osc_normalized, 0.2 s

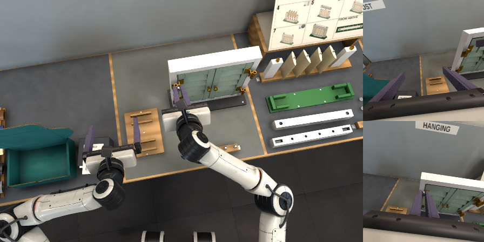R 682 2 310, 82 16 -55, 19 -98 0, 11. L 569 207 273, 82 17 -54, 20 -98 0, 128. Camera 335 -12 1081, 30 0 -95, 1 -100 0

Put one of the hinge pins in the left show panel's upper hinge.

[0.154, 0.051, 0.054, 0.000, 0.000, 0.000, 1.00, 0.000, 0.000, 0.000, 0.000, 0.000, 0.000, -1.00]
